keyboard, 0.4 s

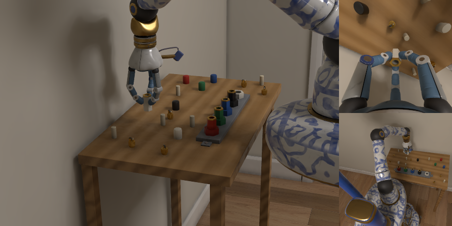R -78 554 1440, -1 100 0, -31 0 -95, 16, tips 0 -16 146, 14 8 146, -13 8 147. Base. Camera 625, -1 38 92, 100 3 0

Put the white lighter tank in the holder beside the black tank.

> d82 r6 w46 e1 x15
